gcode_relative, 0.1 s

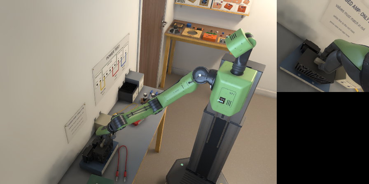R 547 -534 160, 0 2 -100, 24 -97 -2, 7, tips 16 36 124, 23 58 125, 7 58 125, -10 41 59. Base. Camera 1237 103 1300, -67 -40 -63, -54 84 4

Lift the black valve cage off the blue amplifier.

G91 G1 X0.1 Y-0.1 Z3.4 A0.0 B0.0 C0.0 S0.0
